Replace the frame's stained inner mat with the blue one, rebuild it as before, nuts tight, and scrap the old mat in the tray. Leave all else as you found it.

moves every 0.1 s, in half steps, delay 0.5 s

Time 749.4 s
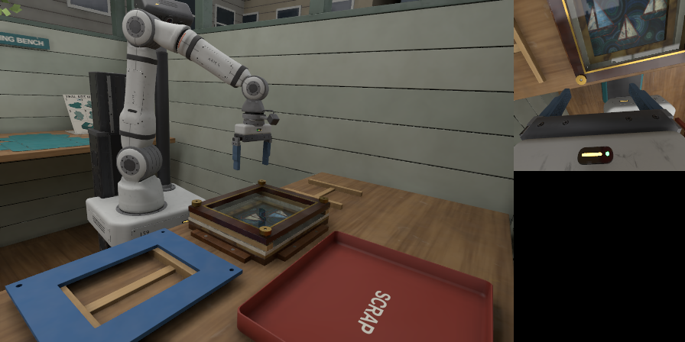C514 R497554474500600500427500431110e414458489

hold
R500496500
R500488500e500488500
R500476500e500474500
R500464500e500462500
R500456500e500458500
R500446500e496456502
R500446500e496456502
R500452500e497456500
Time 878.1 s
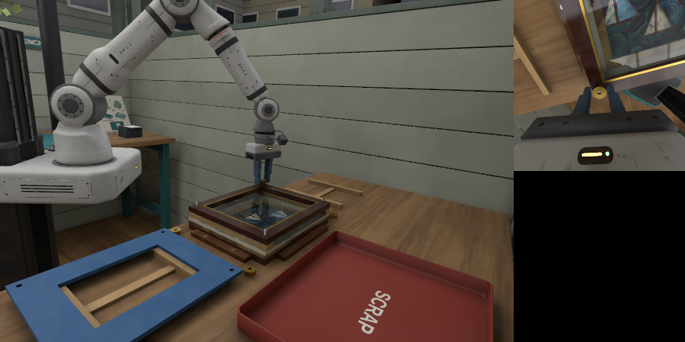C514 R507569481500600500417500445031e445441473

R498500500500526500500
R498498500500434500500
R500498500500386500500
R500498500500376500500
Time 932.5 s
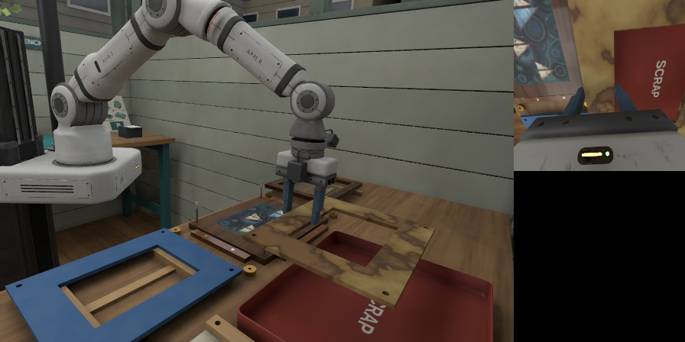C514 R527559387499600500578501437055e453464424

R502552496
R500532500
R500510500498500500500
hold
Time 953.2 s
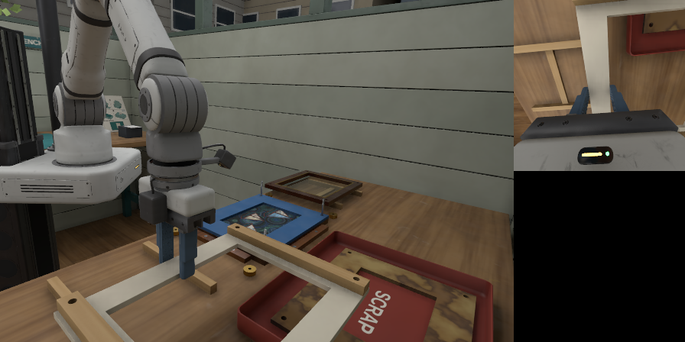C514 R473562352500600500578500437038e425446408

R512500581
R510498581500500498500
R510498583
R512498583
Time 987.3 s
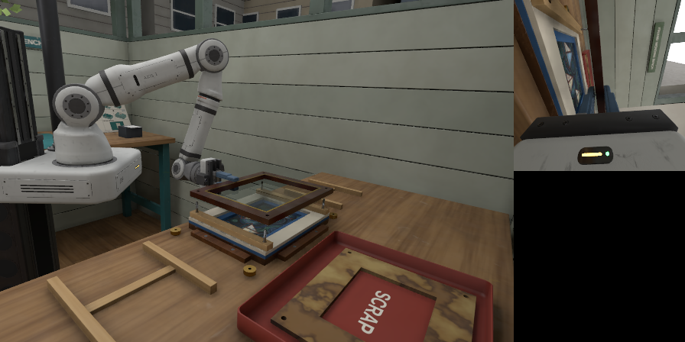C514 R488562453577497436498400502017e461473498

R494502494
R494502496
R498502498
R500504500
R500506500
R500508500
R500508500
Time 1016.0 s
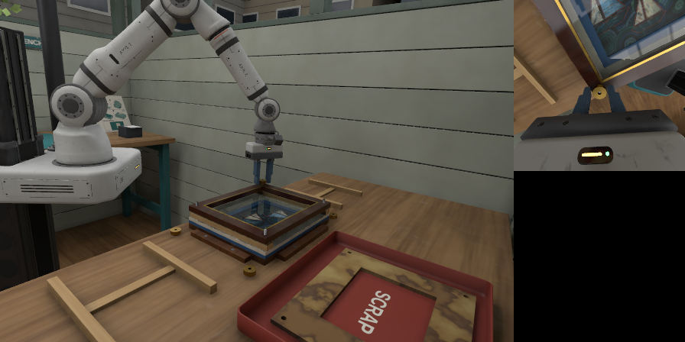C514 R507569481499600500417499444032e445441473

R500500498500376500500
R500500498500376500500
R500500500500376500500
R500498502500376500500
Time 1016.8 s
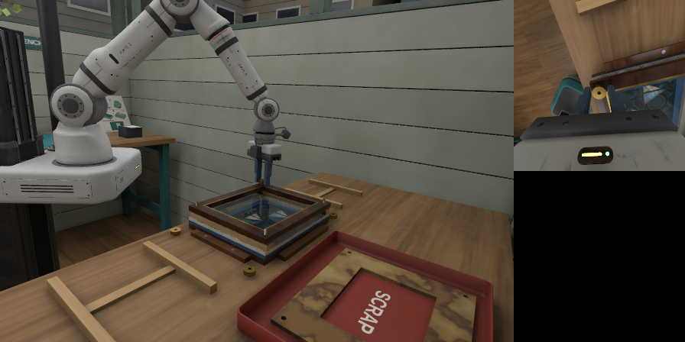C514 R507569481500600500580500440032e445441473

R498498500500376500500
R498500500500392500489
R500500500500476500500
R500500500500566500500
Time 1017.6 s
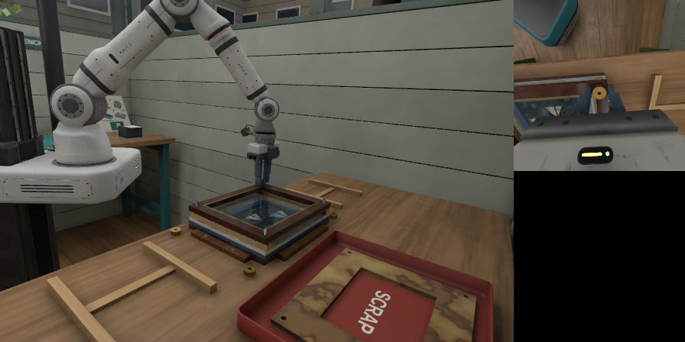C514 R507569481500600500564500577026e445441473

R500500500500624498500
R500500500502624500500
R500500500502624500500
R500500500500622500500
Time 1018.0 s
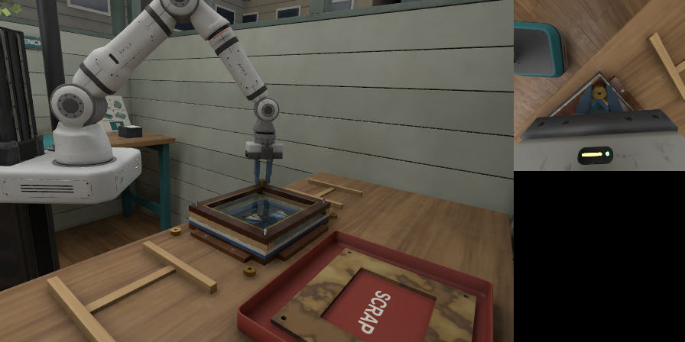C514 R507569481500600500600500502025e445441473

R500500500500622500500
R500500500500624500500
R500500500500624500500
R500500500500624500500
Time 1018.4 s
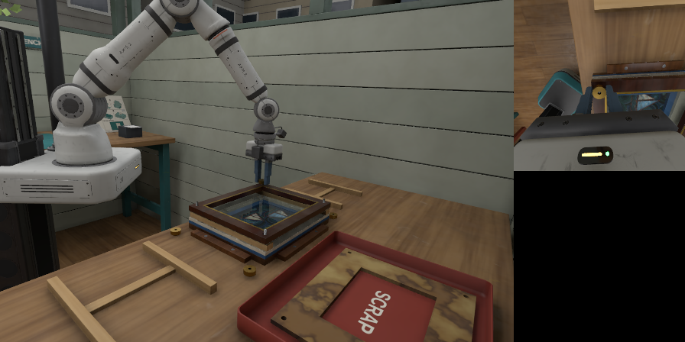C514 R507569481500600500564499423025e445441473

R500500500500624500500
R500500500500624500500
R500500500500624500500
R500500500500624500500
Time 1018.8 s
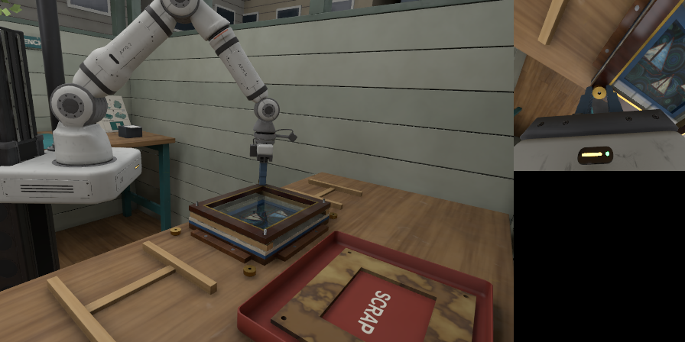C514 R507569481500600499480499402025e445441473

R500500500500624500500
R500500500500624500500
R500500500500624498500
R500500500500624498500
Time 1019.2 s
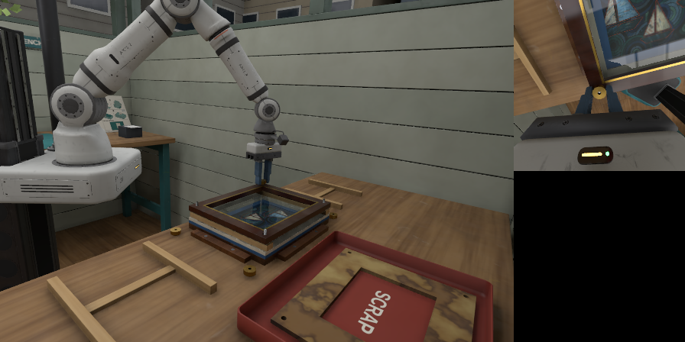C514 R507569481499600499411499454025e446441473

R500500500500624500500
R500500500502614500500
R500500500500574500500
hold
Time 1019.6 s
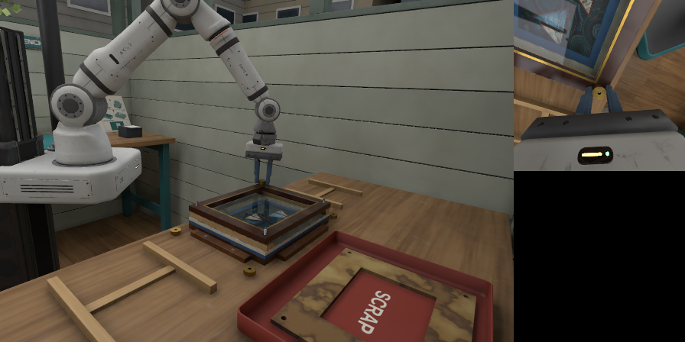C514 R507569481499600500409499541025e446441473

R500500500500504500500
hold
R500500500500492500510
R500500500500450500506
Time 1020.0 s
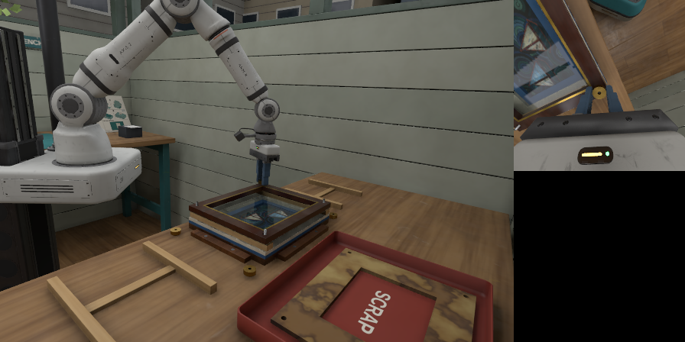C514 R507569481500600501459499591025e446441473

R500500500500404500500
R500500500500382500500
R500498500500378500500
R500498500500376500500
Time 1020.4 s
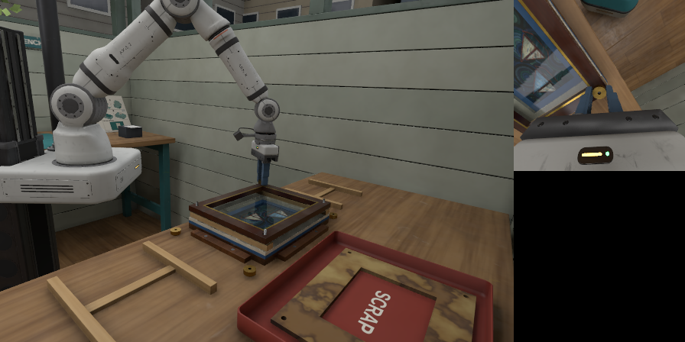C514 R507569481499600500462499592025e446441473

R500500500500376500500
R500500500500376500500
R500500500500376500500
R498498500500376500500
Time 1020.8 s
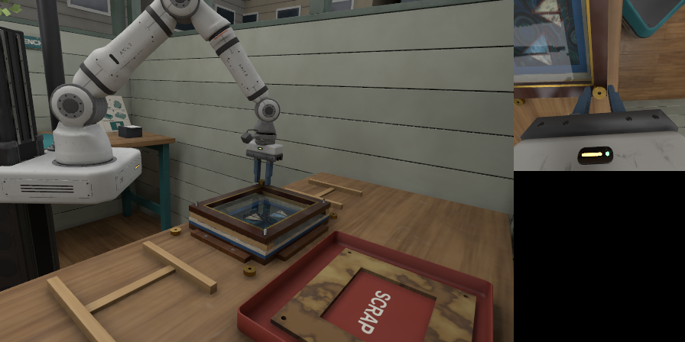C514 R507569481499600500413499550031e446441473

R498500500500378500500
R500500500500378500500
R500500500500376500500
R500500500500376500500
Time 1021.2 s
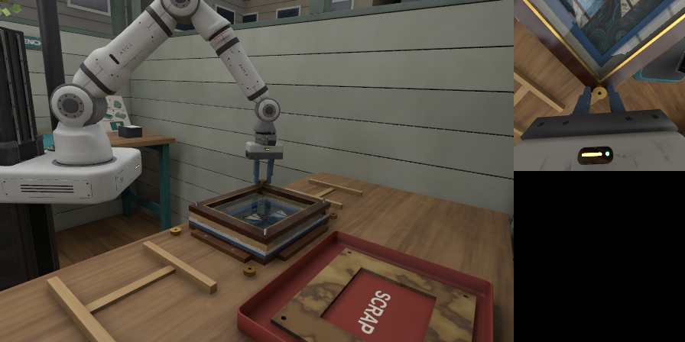C514 R507569481499600500412499453031e446441473

R500498500498376500500
R500500500498376500500
R500500500500376500500
R500500500500378500500
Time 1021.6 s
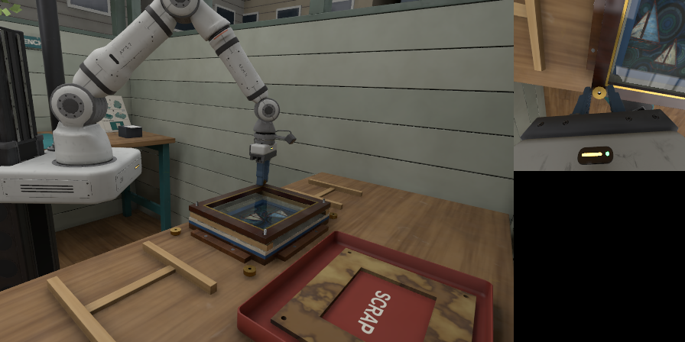C514 R507569481500600500470499405031e446441473

R500498500500378500500
R500498500500376500500
R500500500500376500500
R500500500500376500500
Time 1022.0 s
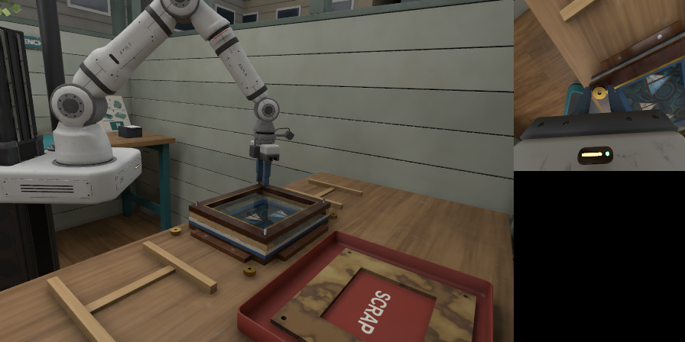C514 R507569481500600499556499417031e445441474

R498500500500376498500
R498500500500376498500
R500500500498392500489
R502500500498476500500
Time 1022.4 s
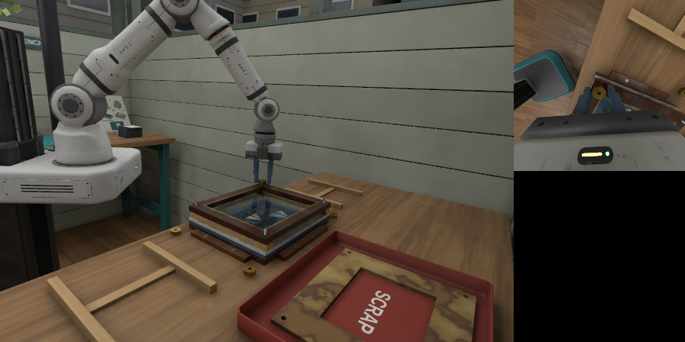C514 R507569481500600500600500492031e445441473

R500500500500566500500
R498498500502614500500
R500498500502624500500
R500498500500624500500
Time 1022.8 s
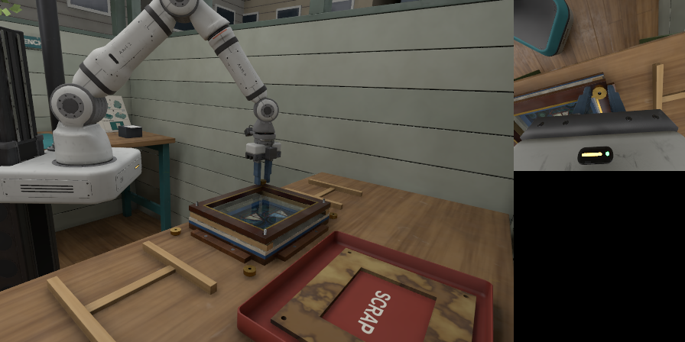C514 R507569481501600501569499572031e445441473

R500498500500624500495
R500498500500624500500
R500498500500624500500
R500498500500624500500
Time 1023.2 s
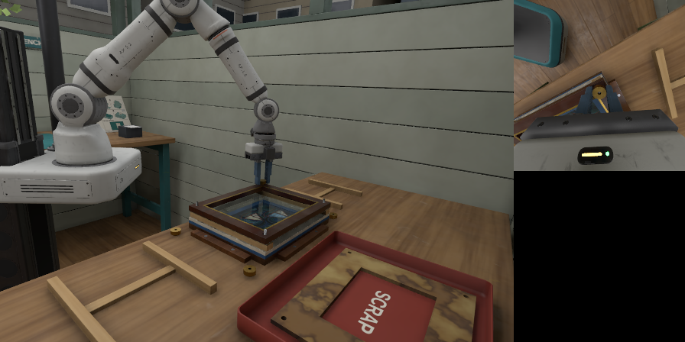C514 R507569481500600500594499535025e445441473

R500498500500624500500
R500498500500624500500
R500498500500624498500
R500498500500624498500
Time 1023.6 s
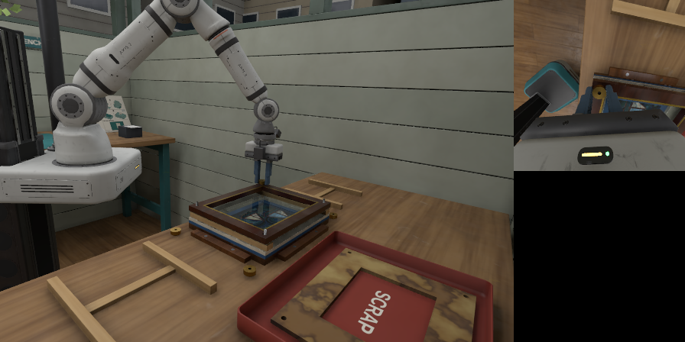C514 R507569481500600499586499449024e445441473

R500498500502622500500
R500498500502622500500
R500498500500624500500
R500498500500624500500
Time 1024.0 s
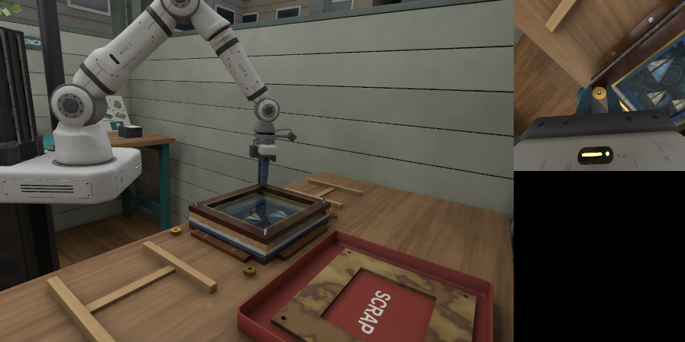C514 R507569481500600499513499401024e446441473

R500498500500624500500
R500498500500624500500
R500498500500624500500
R500498500500624500500
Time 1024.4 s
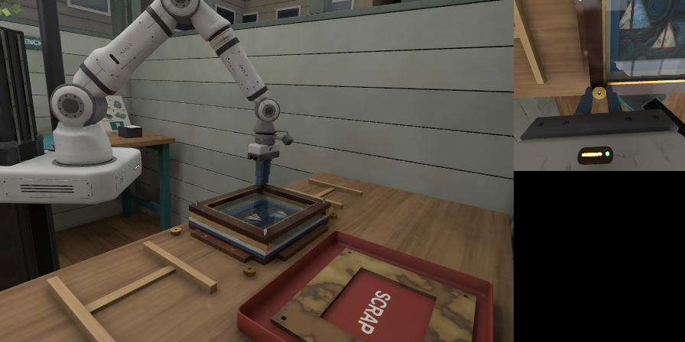C514 R507569481499600499424499436024e446441473

R500498500500624498500
R500498500500624498500
R500498500500616500500
R500498500500574500500
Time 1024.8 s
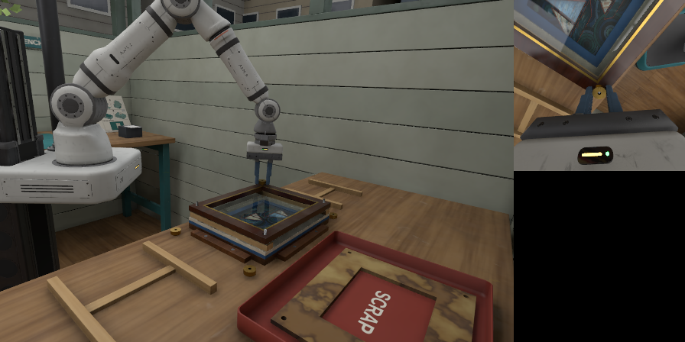C514 R507569481499600500402499520024e446442473

R500498500500528500500
hold
hold
R500498500500450500510
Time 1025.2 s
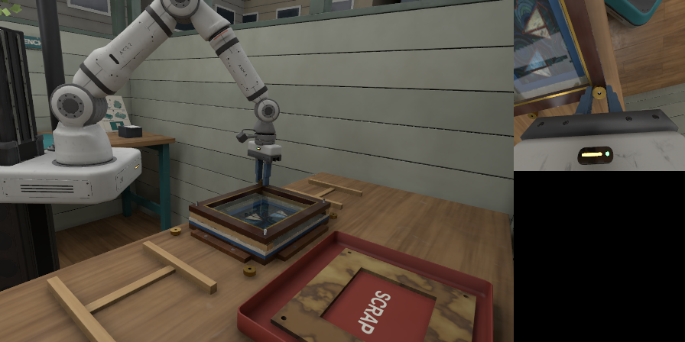C514 R507569481500600500452500588024e446441473

R500498500500400500507
R498498500500378500500
R498498500500378500500
R498500500500376500500
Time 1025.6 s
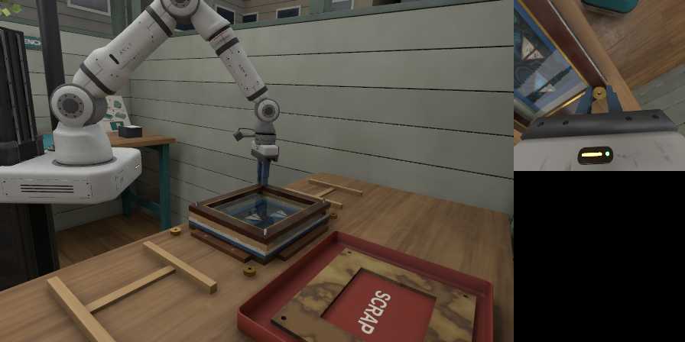C514 R507569481500600500464500593024e446441473

R500500500500376500500
R500500500500376500500
R500500500500376500500
R500500500498376500500
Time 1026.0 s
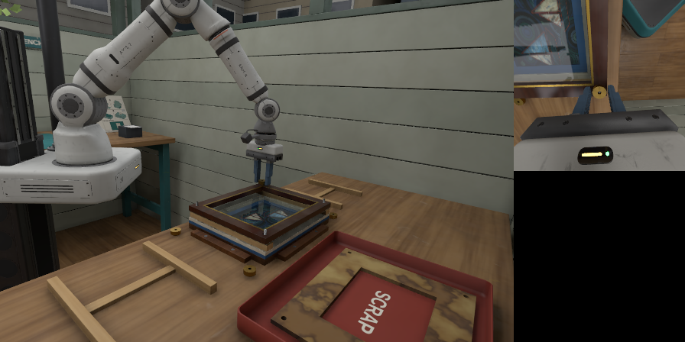C514 R507569481500600500408500540031e446441473

R500500500498378500500
R500500500500378500500
R500500498500376500500
R500500498500376500500
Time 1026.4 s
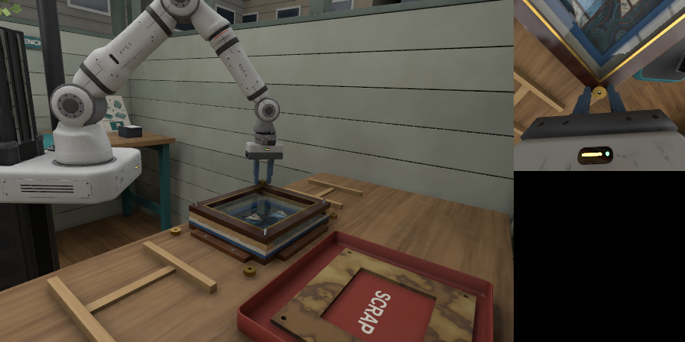C514 R507569481499600500407500463031e446441473

R500498500498376500500
R500498500498376500500
R498500500500376500500
R498500500500378500500
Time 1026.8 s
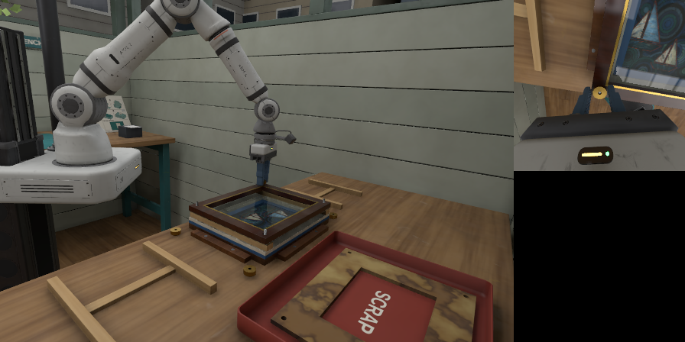C514 R507569481500600500470500405031e446441473

R500500500500378500500
R502500502498376500500
R500500500498376500500
R500498500500376500500
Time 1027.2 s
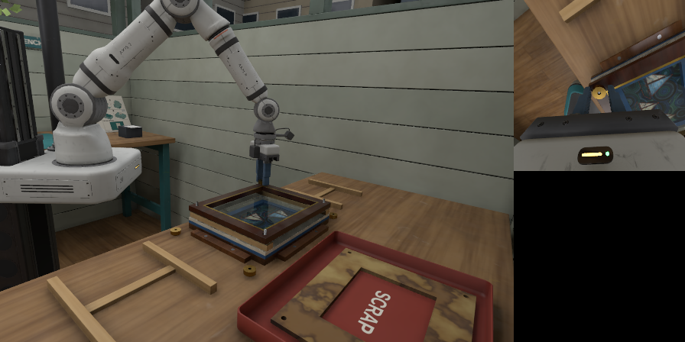C514 R507569481500600499556499417031e445441473

R500498500500376500500
R500500500500376500500
R498500500500378500500
R498500500500378500500
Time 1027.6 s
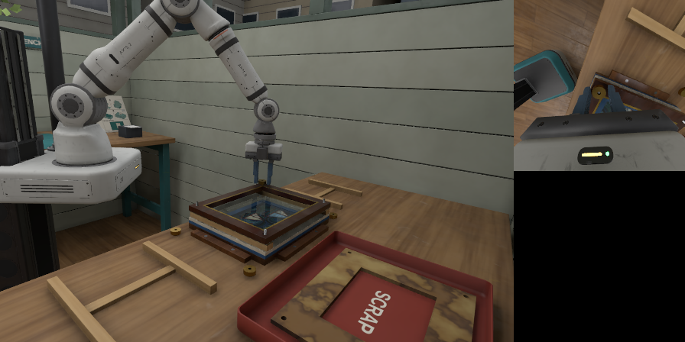C514 R507569481501600500600499492031e445441473

R500500500500384500500
R500500500500426500500
R500500500500472500500
hold
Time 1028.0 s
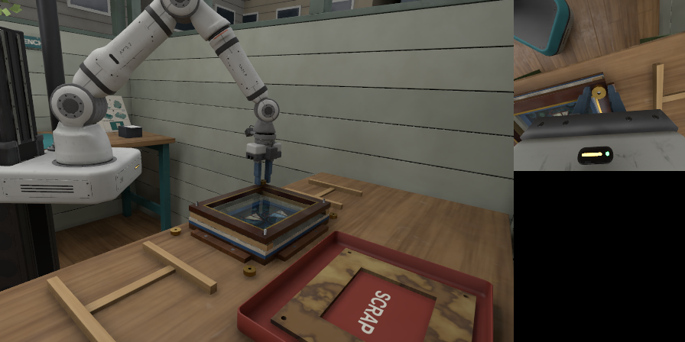C514 R507569481500600501560500580031e445441473

hold
R500498500500500500469
hold
hold
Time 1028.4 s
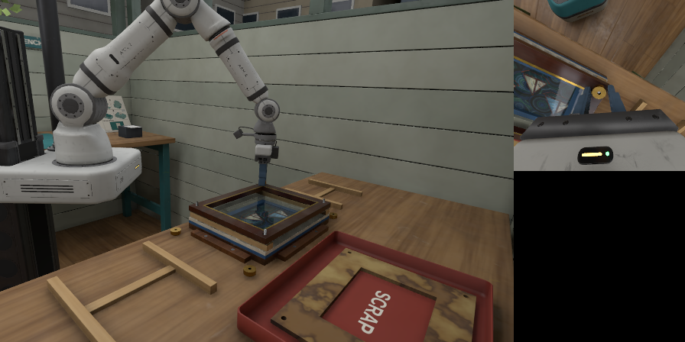C514 R507569481500600501509499600031e446441473

hold
hold
hold
R500500500500508500500
R500500500500546498500
